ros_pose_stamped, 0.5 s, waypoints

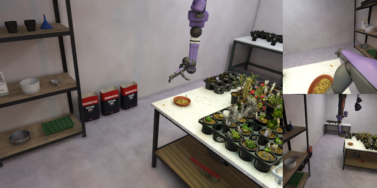R 502 -124 171, 71 28 -65, 37 -93 0, 93, tips 15 -37 105, 21 131 99, 4 132 103, -13 132 100, -32 124 77. Base. Camera 2260 -202 941, -88 -13 -46, -15 99 2
pose: {position: {x: 0.5017, y: -0.1239, z: 0.1708}, orientation: {x: -0.891, y: -0.168, z: -0.413, w: 0.079}}
gripper: {position: 0.0931}
thumb: {thumb_x: 0.0148, thumb_y: -0.0373, thumb_z: 0.1052}
index: {index_x: 0.0212, index_y: 0.1306, index_z: 0.0988}
middle: {middle_x: 0.0037, middle_y: 0.1323, middle_z: 0.1026}
ring: {ring_x: -0.0128, ring_y: 0.1321, ring_z: 0.0996}
little: {little_x: -0.0320, little_y: 0.1238, little_z: 0.0769}
base: {forward: 0.0000, left: 0.0000, turn_left: 0.000}

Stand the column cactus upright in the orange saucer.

pose: {position: {x: 0.5026, y: -0.1244, z: 0.1717}, orientation: {x: -0.891, y: -0.166, z: -0.416, w: 0.079}}
thumb: {thumb_x: 0.0144, thumb_y: -0.0369, thumb_z: 0.1058}
index: {index_x: 0.0213, index_y: 0.1298, index_z: 0.0996}
middle: {middle_x: 0.0037, middle_y: 0.1316, middle_z: 0.1025}
ring: {ring_x: -0.0127, ring_y: 0.1316, ring_z: 0.1004}
little: {little_x: -0.0319, little_y: 0.1239, little_z: 0.0768}
base: {forward: -0.0278, left: 0.0297, turn_left: 0.056}
